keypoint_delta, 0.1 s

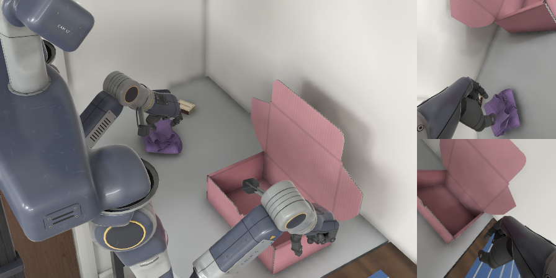R 206 1034 905, 0 100 0, 68 0 73, 14, tips 15 26 124, 15 67 125, 6 43 74, -10 40 66, -21 39 60. L -110 1099 1373, -13 91 39, -94 1 -33, 23, tips 15 -21 124, 15 -73 125, 7 -43 74, -10 -40 66, -22 -39 59. Base. Camera 1183, 1 64 77, 100 -1 0

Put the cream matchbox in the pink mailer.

R500500500503500503497500496t500500500i500500500m500500500r500500500l500500500 L493489524507513462515513466t500501499i500500500m500500500r500500500l500500500 B500500500
